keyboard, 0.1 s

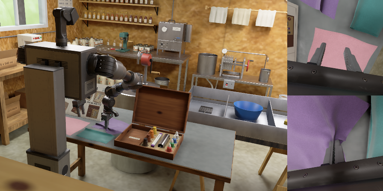R -228 904 1856, -6 100 2, -35 0 -94, 2. L -424 824 1893, 16 99 -5, -34 1 -94, 46. Base. Camera 924, 2 32 95, 100 -6 0

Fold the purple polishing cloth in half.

R> x2
